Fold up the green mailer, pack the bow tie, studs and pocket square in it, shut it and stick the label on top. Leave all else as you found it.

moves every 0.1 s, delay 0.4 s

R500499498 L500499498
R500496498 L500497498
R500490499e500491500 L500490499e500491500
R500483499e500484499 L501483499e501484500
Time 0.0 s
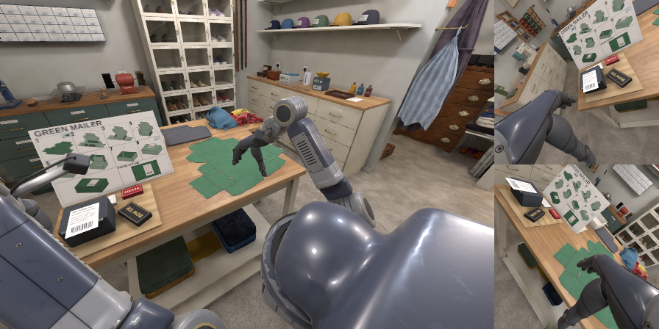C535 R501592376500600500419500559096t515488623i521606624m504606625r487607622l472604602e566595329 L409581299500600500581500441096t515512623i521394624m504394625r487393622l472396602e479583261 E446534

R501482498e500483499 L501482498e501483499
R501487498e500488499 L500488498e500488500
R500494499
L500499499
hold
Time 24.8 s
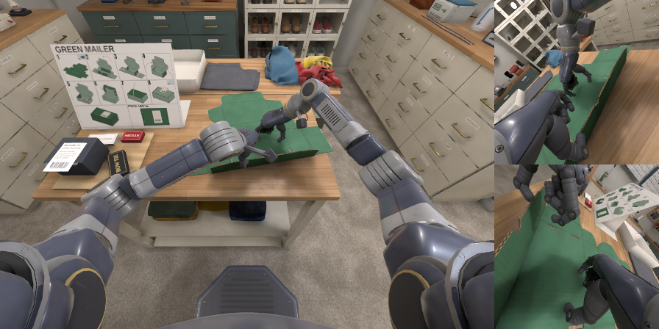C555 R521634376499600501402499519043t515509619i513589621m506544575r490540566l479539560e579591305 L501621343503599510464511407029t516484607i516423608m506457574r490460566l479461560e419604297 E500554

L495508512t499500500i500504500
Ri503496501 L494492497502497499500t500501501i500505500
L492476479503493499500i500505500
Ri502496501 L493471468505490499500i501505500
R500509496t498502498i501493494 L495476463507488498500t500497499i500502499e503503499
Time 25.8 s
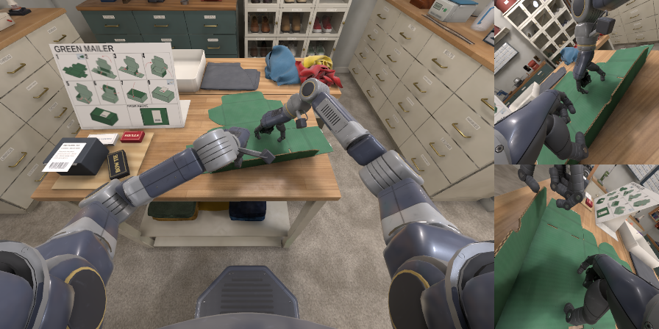C555 R521634374501600500402500519039t514510618i516584618m506544575r490540566l479539560e580591304 L495616340504598520480520404023t516481606i517430607m506457574r490460566l479461560e418606294 E500554

R517479481502516505500 Lt500501501i499498501m500500502r500500503l500500502
R520486477502516504500t500501500 Lt500498499i500504499r500499500l501500500
R521491474503516504500t500501500 Lt500502501i499496502r500500501l501500501
R520493473503516504500t500502500
R518495472502516504500t500503499i500495499m500500499 Lt500502501
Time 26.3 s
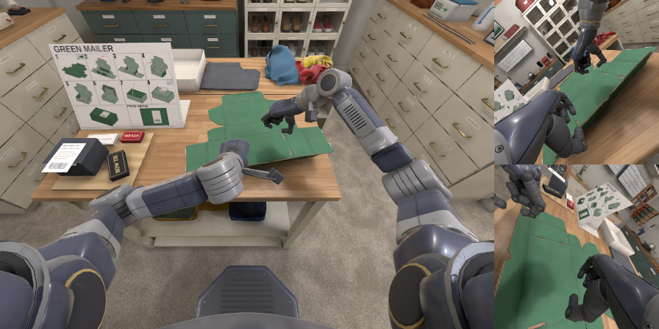C555 R526619370495600505408494538020t517522607i517570608m506544575r490540566l479539560e591591297 L496616331503597525490525404014t517474606i518433607m506457573r490460565l478461559e421609293 E500554

R515499470502516504500t501510497i502488496m500500497r500500497l500500498 Li500499500
R513503468503516504500t501501500i500501500m501500500r501500500l501500500e505524460
R509506467503516504500t500499501i499504501m500500501r500500501l500500501e499526458
R506507469502514504500l500500501
R502505481501508502500
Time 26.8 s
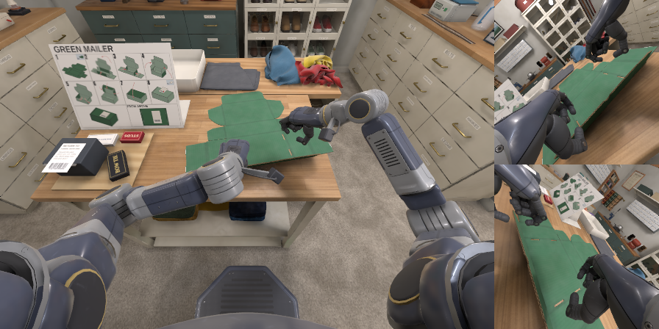C555 R536614356489599512425484564016t517525606i517568607m506544574r490540566l479539560e602601278 L496616331503597524490525404015t517474606i517432608m506457574r490460566l479461560e421609293 E500554

R500502494500503500500
R499500500
hold
hold
hold
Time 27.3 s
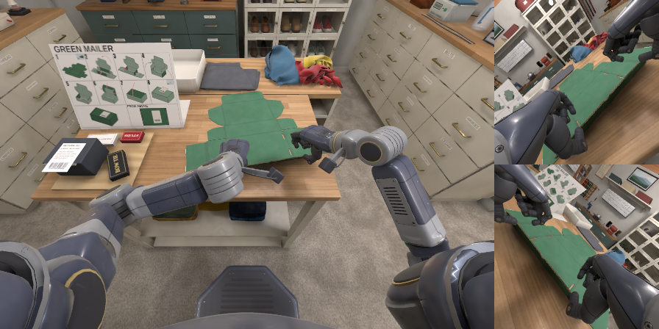C555 R541616342487597521446475580015t517526606i517568608m506543574r490540566l478539560e600614258 L496616331503597524490525404016t517475606i517432608m506457574r490460566l479461560e421609293 E500554

R499499498 L500500497
R499499498 L500500497
hold
L499500499
hold
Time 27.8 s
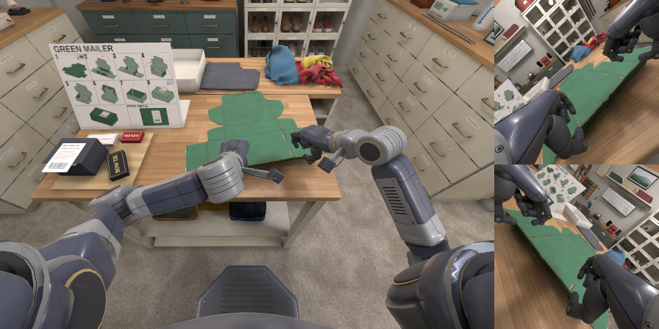C555 R541616342487597520446476581015t517526606i517568608m506543574r490540566l478539560e600614258 L496616331503597524490525404016t517475606i517432608m506457574r490460566l479461560e421609293 E500554

hold
R498511500503501502500t500501500i500499500 L497511502503501500500t500498500i500502500
R495523502506502504500t501507498i501494498m500500498r500500498l501500498 L494522506507502499500t500493498i501507498m500500499r500500498l500500499
R493526502507502504500t500503499i500498499m500500499r500500499l501500500 L492526507508502499500t500497499i500502499m500500501r500500499l500501500e476509475
R494523502506502504500t501508497i501493497m500500498r500500498l500500498 L493523506507502499500t501492497i501508497m500500498r500500498l500500498e479504479
R496514502504502503500t500499500i500499500m500500501r500500501l500500501 L496514503504502499500t500501500i500501500m500500501r500500501l500500501
Rt501504499i501494499m500500499r500500499l500500499 L499505500t501496499i501506498m500500498r500500498l500499498
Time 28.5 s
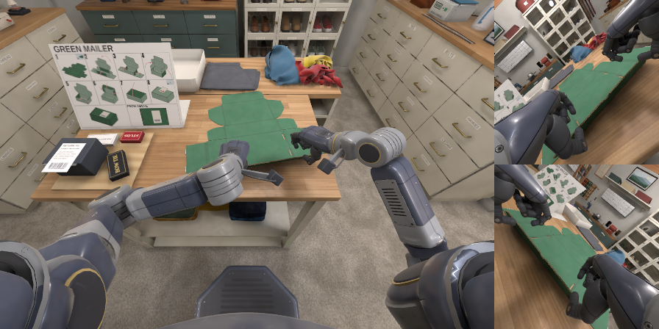C555 R541616342487597521446475581015t517526606i517568608m506543574r490540566l478539560e599617256 L496617331503597525489525404016t517475606i517432608m506457574r490460566l479461560e420610291 E500554

Rt500496502i500503502m500500502r500500501l500500501 Lt500504502i499496502m500500502r500500501l500500501
Rt500500502i500498502r500500501 Lt500500502i500502502
Rt500502502i500497502 Lt500498501i500502502
Lt500496501
Rt500504500i501495500 Lt500495500i501505500m500499500
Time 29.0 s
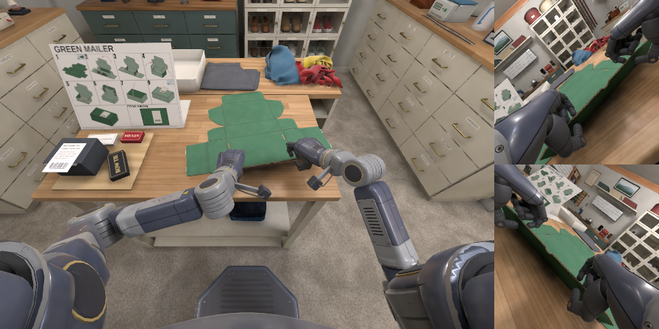C555 R538628344481593531451464580007t518531605i518563606m506543573r490540565l479539559e588626245 L493628334506593535486536408006t518469605i518438606m506457573r490460565l479461559e411613282 E500554

Rt500504500i501495500 Li501505500
Ri501495500 Li501505500
Ri500495500 Lt500498500i500505500
Rt500502499i500497499 Lt500498500i500503500
Rt500505495i501492495m500500499r500500499l501500499 Lt500498498i500504498
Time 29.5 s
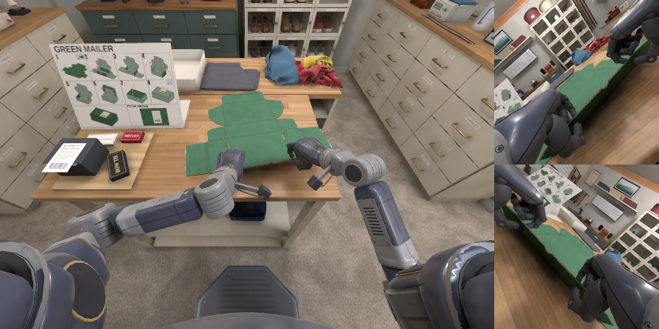C555 R538627344481593531451464580002t518534607i518559608m506543574r490540566l478539559e588626245 L493628334506593535486536408002t518466607i518441608m506457574r490460566l479461559e411613282 E500554

Rt502514490i503486489m500500497r500500497l501500497 Lt501490493i502511492m500500497r500500498l500499498
Rt503520485i505480484 Lt502482487i504518486r500500497l501500497
Rt502520487i504481486m500500497r500500497 Lt502480486i504519484m500500497l501499497
R499500497t502520487i504480486m500500497r500500497l501501498 L499501498t502480487i503521485m500500497r500500497l501499498
R494501492500501499500m500500497l501501498 L493501496500502500500m500500497r500500497l501500498
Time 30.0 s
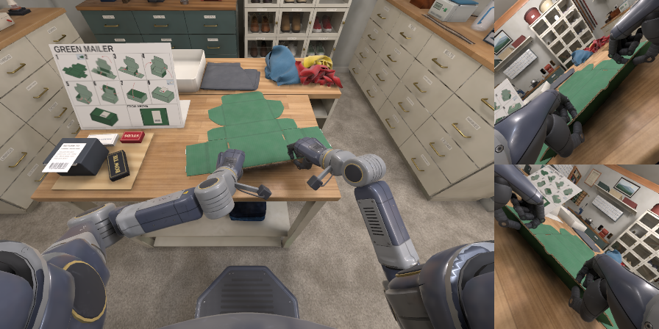C555 R538627344481593531451464580000t518536607i519554608m506543574r490540566l478539559e588626245 L493628334506593535486536408000t518464607i519445609m506456574r490460566l479461559e411613282 E500554

R487501487500504499500m500500497r500500497l500501498e486508492 L485500494500505501500m500500497l500500498
R481502481499506499500m500500497r500500497l500500498 L478501492500507501500m500500497r500500497l500500498
R477502478499507499500 L475501491500508500500
R475502477499507499500m500500497r500501497l500501498e475508483 L474501491499508500500t502480486m500500497r500499497l500499498
R476502478499507499500e499500489 L475501491499508500500
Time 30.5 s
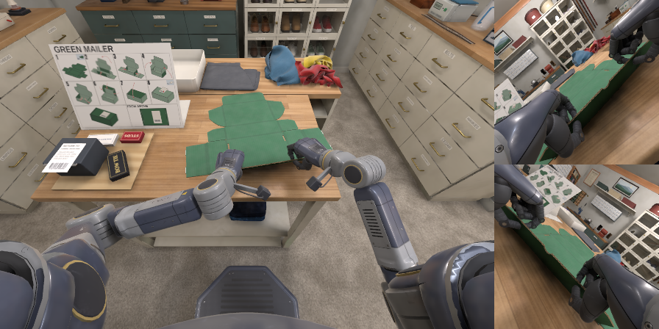C555 R537627342481593531452463580000t519537606i519553608m506543569r490540561l479540555e586627244 L492628334506593536486536408000t518462606i519446608m506456569r490460562l479460556e410613280 E500554

R480502480499506500500e512496496 L479501491499508501500m500500497l500499498
R484502484499505500500i504481485m500501498r500501499l500501499e512496501 L484501493499506501500m500499498r499499498
R491502491e507498502 L491502496
R496502496
Rm500501499r499501499l500500499 Lt501480486m500500499r500498499l500499499
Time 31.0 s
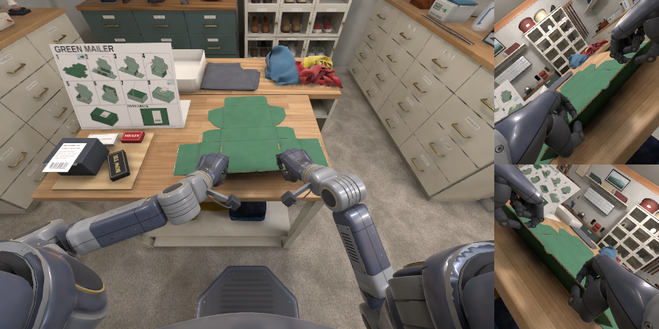C555 R526627332486593534464464586000t519537606i519553607m506543565r490541557l478541552e576631236 L480627330511593535474537411000t519463606i519447608m506456565r491459558l479459553e392604268 E500554

hold
Rt500516490i503485490 Lt500484490i503515489r500499500
Rt500506497i501494497r501500500 Lt500494497i501506497r500501500l500501500
Rt500499500i500501500m500499501l500500501 Lt500501500i500499500m500500501l500501501
Rt500498500i500502500 Lt500502500i500498500r500501500
Rt500496500i500504500 L499501500t500504500i500497500
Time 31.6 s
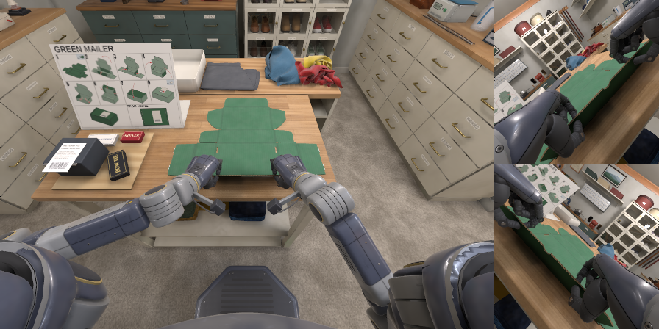C555 R522627328488593534469464588000t519537606i519553607m506545563r490542556l478542551e579630236 L475627328512593534469536412000t519463606i519447608m506455563r490457556l478458551e386599262 E500554

Rt500495500i499504500 L500500500500501500500t500505500i499496500
Rt499491500i498510500m500499505r500498503l501498502 Lt499510500i499489500m500500502r500502503l501502502
Rt499495500i499509500m500499507r499498506l500499503 Lt499506500i499491500m500500506r500501506l501501503
Rm500499507l501498505 Li499493500r500501505l501502506
Rm500500506 Lt499500500m500500506
R500497497t499500500r500500502 L500496498m500501505r500499504
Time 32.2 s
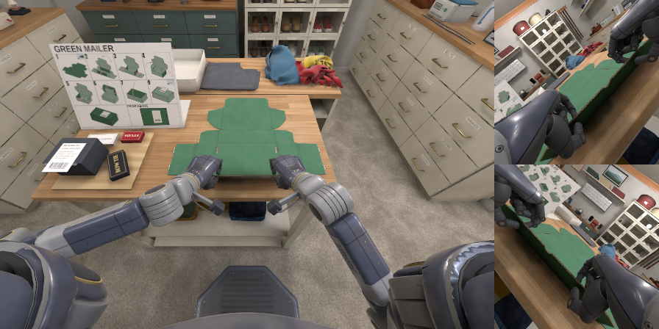C555 R522628328488594533468465588002t519533606i519556607m506544564r491542556l478542552e579630236 L475628328512593534468536412002t519466606i519444608m506455563r490458556l478459551e386599262 E500554

R501483489r500500502l500500502e505499507 L500482490m500501505l500500502
R500470483500499500500t499495500i499505500m500501501r500500502e498502513 L498470483499500500500t499504500i500495500
R498475492499495498500t498487502i498513500r500500502l500500502e486506518 L489473487495500502500t497510501i498488500r500500502l500500502
R497488504498490497500t497485509i497520513r500500502e491503526 L478481495491501504500t497510501
R495494510497487496500t497484513i498514512e507496535 L473488494488502505500t498508501r500501501
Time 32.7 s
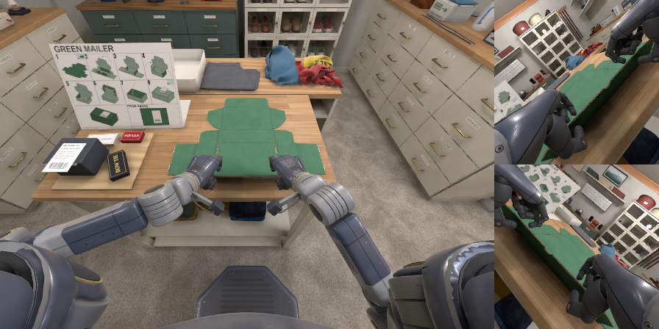C555 R522627327488594533468465588011t518528606i518565607m506543573r490540562l478540557e579630236 L475627327512593534468536412012t518472606i517434608m506456571r490460562l479461557e386599262 E500554

R494492513497485496500l501500501e520487543 L473496483487502505500t500504500i500498500
R493490513497484496500i500503503e526479546 L473503472486501505500t501502500
R492490513498484496500t499498502 L474507468485501505500
R491493513497484496500t500499501 L480507473487501504500
R489497513497484496500t501499500 L491503486
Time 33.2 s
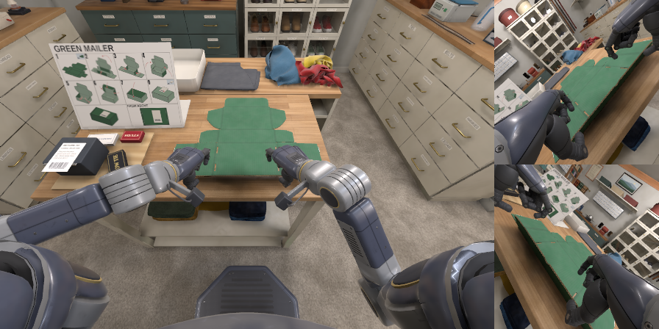C555 R520617326487595529455469584036t515513614i515584618m506544574r490540565l478539559e579630249 L466615322508597522466523409028t515482607i516423608m506456574r490459566l478461560e379584263 E500554

R488500513497483496500t501499500 L498501497498500501500
R488503511497483496500t501499500
R488507508497484496500
R489509506497484496500
R490511504497484496500
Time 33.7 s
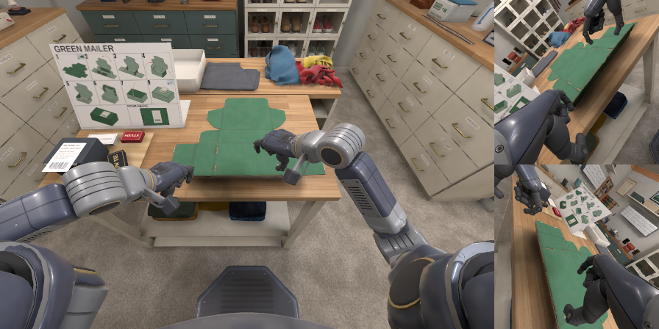C555 R515613333488598519429479567043t514507620i515587621m506544574r490540566l479539559e590617272 L455618308501600500463501407030t516484607i516423608m506456574r490460566l478461560e373572250 E500554

R491514503497484496500
R493515503497484496500
R495516502497484496500
R497517501497484496500e495491512
R498518501497485496500e495491512
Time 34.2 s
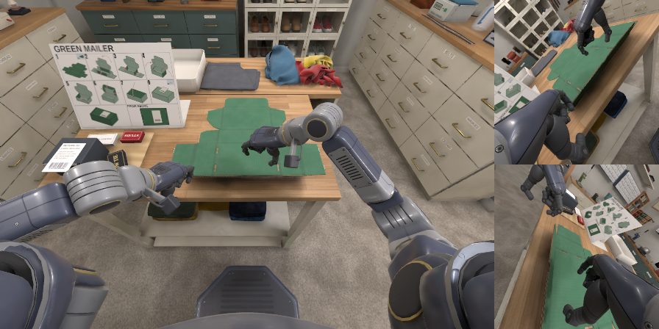C555 R509618338492599509410489541044t515506620i515587621m506544574r490540566l479539559e589609284 L454618308500600500463500407030t516484607i516423608m506456574r490460566l478461560e373571250 E500554

R499521500497488497500
R500528499
R500527499500499500500
R501513499
R501511499
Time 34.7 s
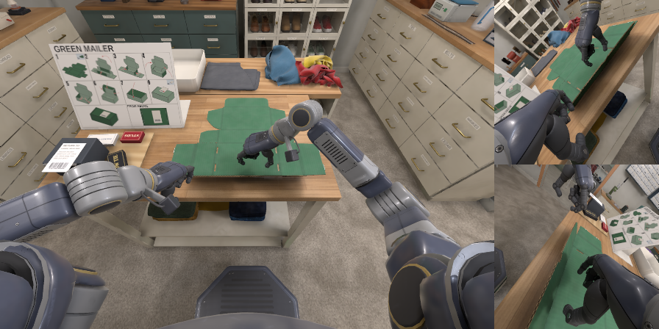C555 R506629339499600501400499510044t515506620i515587621m506544574r490540566l479539559e586605291 L455618308500600500463500407030t516484607i516423608m506456574r490460566l478461560e373571250 E500554

hold
Ri501500501 L501500501
Rt500501501 L500507501
L498524501
L496528512e502513498
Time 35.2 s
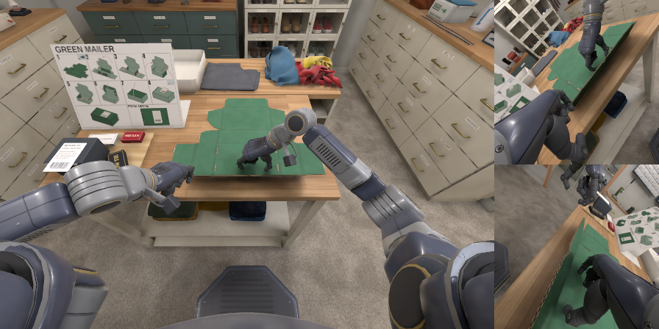C555 R506635340500600501400500507045t515506620i514587620m506544574r490540566l479539559e585607291 L454618309500600500463500407030t516484607i516423608m506456574r490460566l478461560e373572251 E500554

L496515533e503502519
Rt500501500 L499504548
L507500550i500499500
Ri501500501 L516500541
L525499526
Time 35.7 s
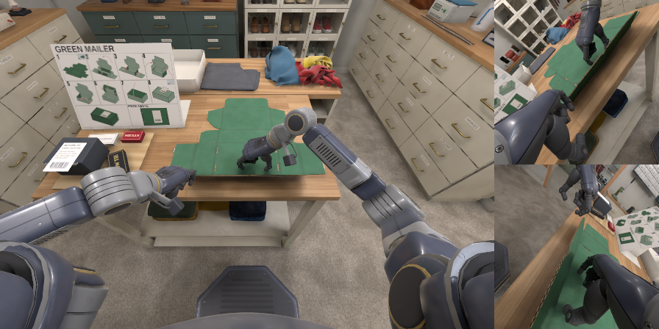C555 R506634340500600501400500507045t515506620i515587621m506544574r490540566l479539559e585607291 L454626311500600500463500407030t516484607i516423608m506456574r490460566l478461560e374576250 E500554

L530499511i499498500e517503536
Rt499502500 L531500500e516503530
L527500493t501493499i501508500e514505523
L522500491t501488499i501512500e512505517
L518500493i501512500
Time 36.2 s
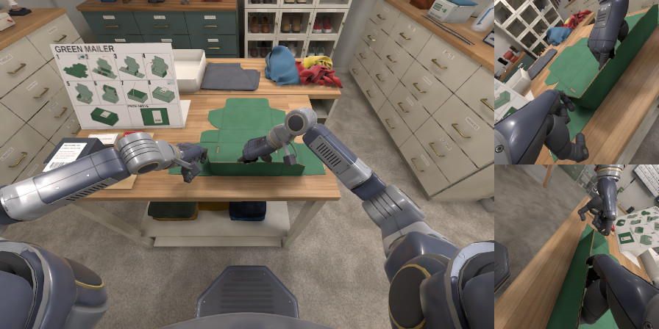C555 R506634340500600501400500507045t516506620i515587621m506544574r490540566l479539559e585607291 L461627333500600500463500407029t516484607i516423608m506456574r490460566l478461560e380577271 E500554

L514500495t501492500i501510500
L512500497t500499499i501505497m500500499r500500499l501500499
Rt499502499 L510499498t500492496i502511493m500500497r500500497l501500497
R501512498499499500500i502500500 L507500499t500493496i502508494
L506500499t501493497i501507498m500500497r500500497
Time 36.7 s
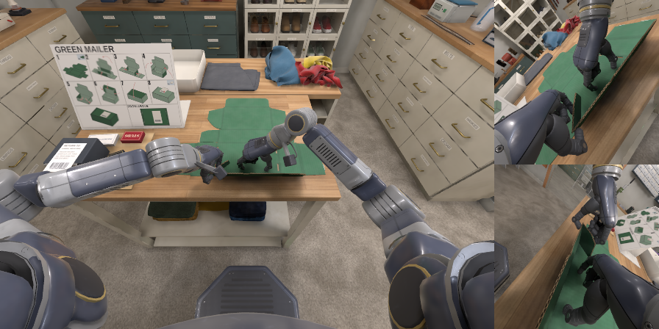C555 R506635340500600501400500507045t515506620i515587621m506544574r490540566l479539559e585607291 L474627330500600500463500407015t517475606i517433608m506456574r490460566l478461560e387580284 E500554

R500511498t498503500 L505499499t501493499i500504502m500500497r500500497l501499497
L505499499t502491497i501506501m500500497
Rt497504500 L505500499t501489496i501507499m500500497r500500497
Ri501499501 L506501500t501490494m500500497r500500497l500500498
R500511498t497505499 L507502500t500492495i501506498m500500497l500500498
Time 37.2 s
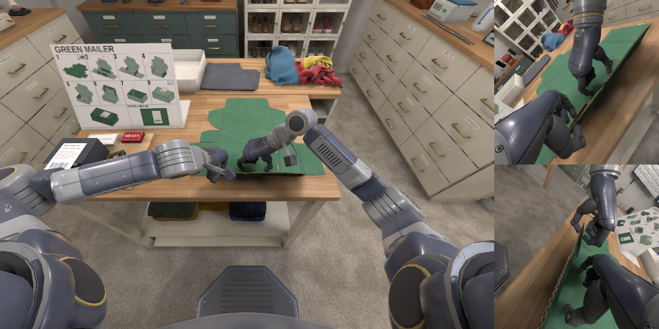C555 R506635340499600501400499507045t516506619i515588621m506544574r490540566l479539559e585607290 L477627329500600500463500407005t517469604i519442603m506457571r490460563l479461557e391581287 E500554

Ri501499501 L508502499t500494496i501504499m500500497r500499497l500500498
Rt498505499 L508502499t500497497i500502500m500500497l500499498
Ri502500502 Lt500498497i500501501m500499498
L505497498t500499499m500500499
L502486498t500500501i500501499m500500501r500501501l500501501e500489505
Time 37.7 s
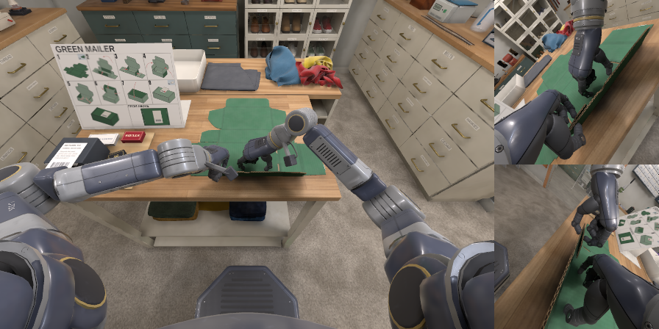C555 R506635340500600501400500507043t515507619i515587620m506544574r490540566l479539559e585607291 L479627330500600501464501407003t518467606i519442605m507456566r490460559l479460553e392581289 E500554

Rt499501500 L501477499t500501500i500500498e498484506
Rt499500500i501500501 L498474500t500503501i500499498e498485504
R501505498t499499501 L491477506500503500500t500504500i500496500m500500501e493486496
R500492498t499498501 L481484520501510500500t499510500i499489501m500500504r500500503l500500502
R501482503 L474489530502514499500t497513501i498484502m500500506
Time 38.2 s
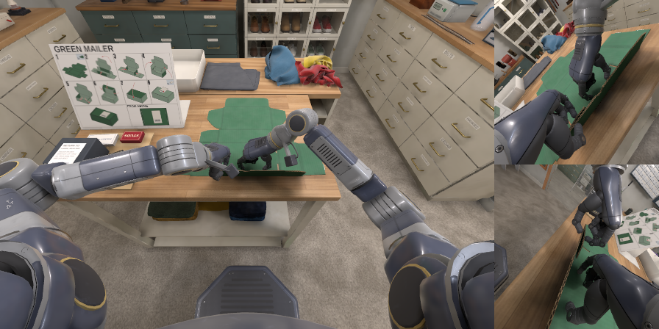C555 R505634340498600501400498507039t514512618i515587621m506544574r490540566l479539559e585607290 L479623329501600500463500407004t518468607i518441606m507456564r491460557l479460552e392579290 E500554

R503478512t502496501 L471489532502515498500i498486501m500500506r500501503l500500504
R506484519i499500499 L472491533502515498500t498507500m500500505r499499504
R507493526t502497501 L475495535502516499500i499497500m500500504r499499504l500500503
R508499529e495486513 L480500537502516499500t500501499
R508502529e495486512 L485506539502516499500i500499501r500500502l500500502
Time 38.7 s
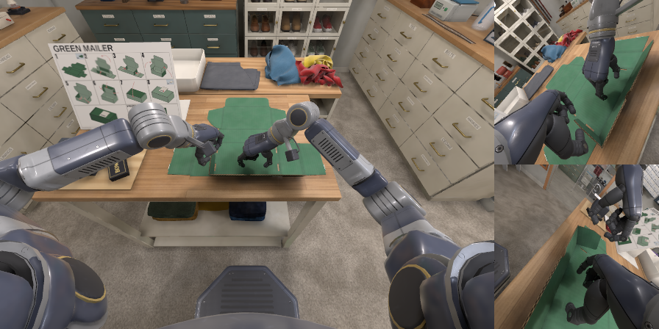C555 R506630341499600500400499506040t513510619i516587622m506544574r490540566l479539559e585605291 L471613339502600501449502414023t517480607i517428607m507456569r491460560l478460554e386573284 E500554

R507507524 L489510540502515499500r500500502
R505516515 L490513540502515498500l501500501
R503521507 L491517537502516499500
R501520502 L493524533503516499500l501500501
R500514500 L494532528503513499500e526511521
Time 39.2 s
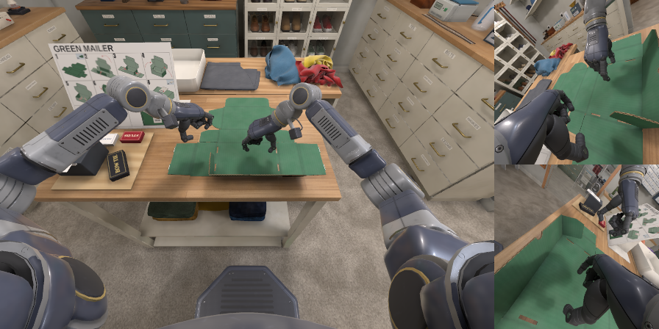C555 R510628355500600500400500506044t515507620i515587621m506544574r490540566l479539559e582597299 L459613360505600503426506433030t516484607i516423607m507456574r490460565l478460558e386575283 E500554

R501511498 L495540522502508500500e524512517
L497536516501504500500e520512512
R501511499 L499519508
hold
hold
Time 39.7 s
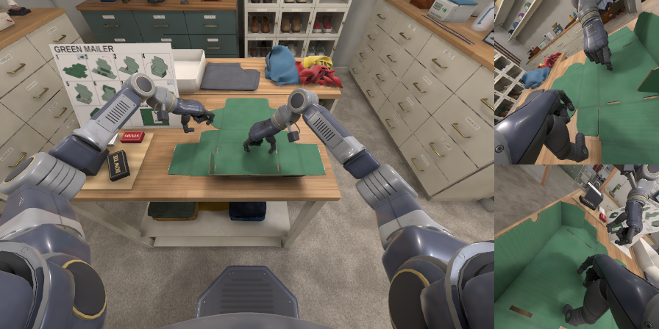C555 R511635360500600501400500507044t515506620i515587621m506544574r490540566l479539559e580599300 L455626379510599504411511455030t516484607i516422608m507456574r490460566l479461560e399582296 E500554

hold
Ri500500501
L500499501
L500499502
L501500502500501500500
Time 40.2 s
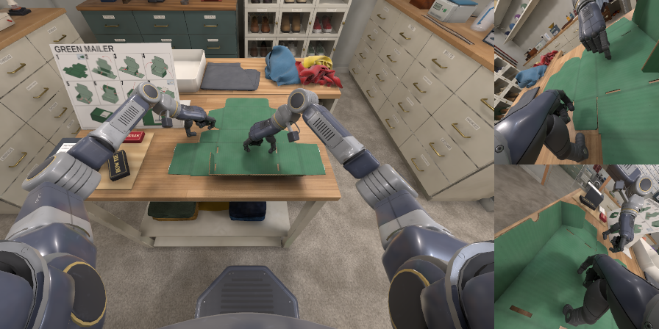C555 R511634360500600501400500507044t515506620i515587621m506544574r490540566l479539559e580599300 L455633382510599505410511457030t516484607i516422608m507456574r490460566l479460560e404585298 E500554

L501500501
Rt499501500
hold
L501502500
L502511501
L504519501
L509514501
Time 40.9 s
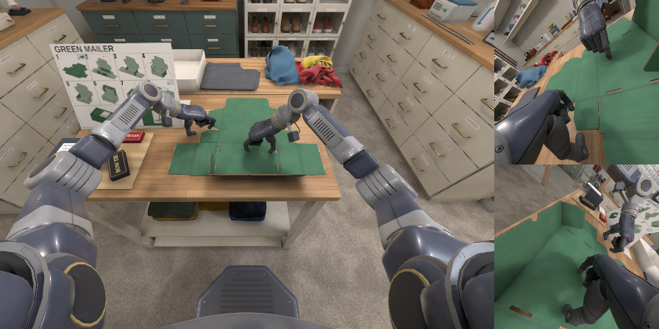C555 R511634360500600501400500507044t516506620i515587621m506544574r490540566l479539559e580599300 L455633383510599505410511458030t516484607i516422608m507456574r490460566l479460560e405585299 E500554

Rt498501500 L512504500
L510497499
L504493499
L495495500t503499500
Rt498502499 L489501500
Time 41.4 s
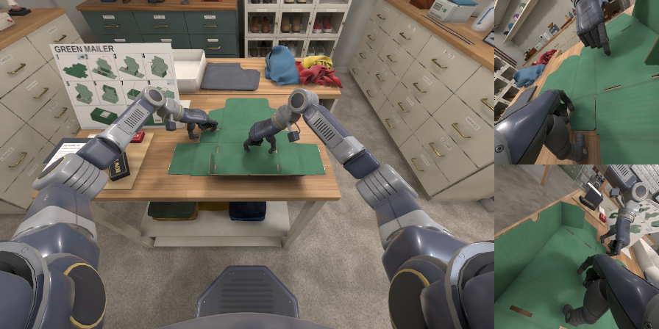C555 R511634360500600501400500507044t515506620i515587621m506544574r490540566l479539559e580599300 L457638384510599505410511458030t515484607i516422608m507456574r490460566l479461560e407587300 E500554

Rt498503499 L493507500t501500500
L503509500e502500501
Rt497503500 L511505500
Rt498503500 L514504499
Rt498504500 L510500500
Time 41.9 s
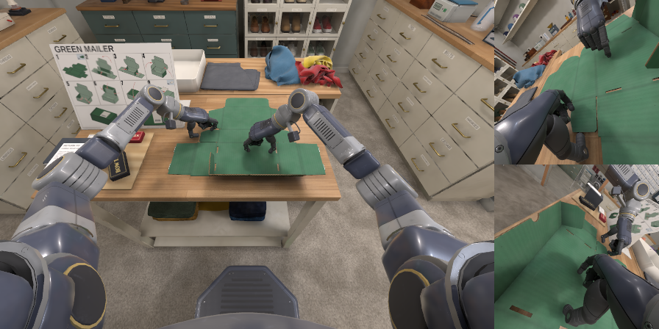C555 R511634360500600501400500507044t515506620i515588621m506544574r490540566l479539559e580599300 L456637383510599505410511458030t516484607i516422608m507456574r490460566l479461560e406587299 E500554

L507495500
L507489500t502498499
Rt498504500 L509484499
L512480499t503496498
Rt498504499 L517478499
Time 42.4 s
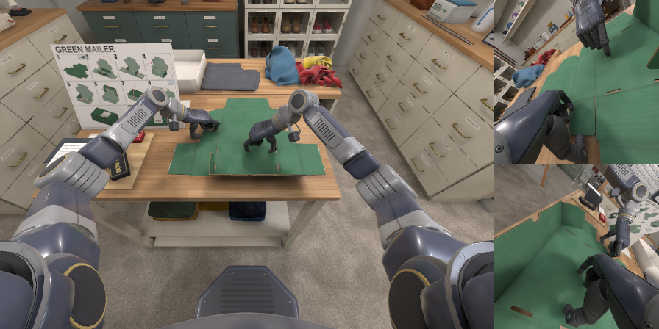C555 R511635360499600501400499507044t515507619i515588621m506544574r490540566l479539559e580599300 L458638384509599505410510458031t514485607i516422608m507456574r490460566l479461560e407587300 E500554

Rt498504499 L524479499t504496498
Ri500500501 L530481499t504496498e506489509
Rt499501500 L534486498t505497498e509490511
Ri500503501 L536494498
Rt499500500 L533507499
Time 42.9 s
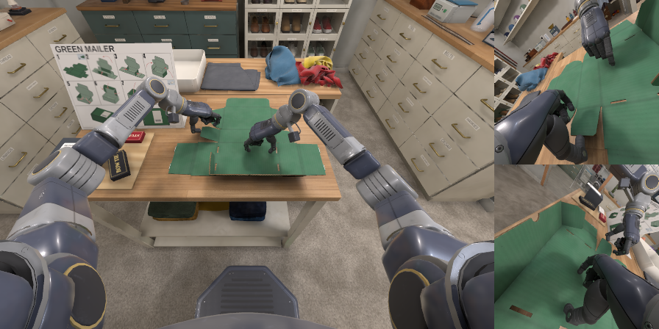C555 R511635360500600501400500507042t514509620i515587621m506544574r490540566l479539559e580599300 L461629384509599505410511458032t514485607i516422608m507456574r490460566l479461560e407584301 E500554

Rt498499501i500503501 L527516499
Rt498498501 L521522499t501504501
Rt498497501 L518518500t500504501
L517516500t499504501
Rt498497501i501504501 L516516500
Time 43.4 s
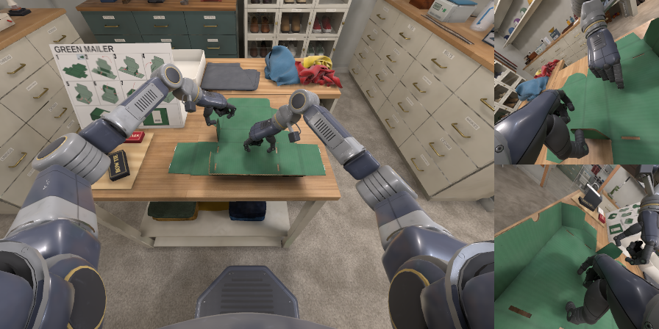C555 R511635360498600501400498507038t513512618i515586621m506544574r490540566l479539559e580599300 L477621384510599505410511458025t518479605i516422608m507456574r490460566l479461560e411579306 E500554

L514517500t499502500e510504503
Rt498496501i501505501 L509512500t499501500
L499488499t499501500
Rt497495500 L489464498t498500500
Ri500506500 L481455499500499499500
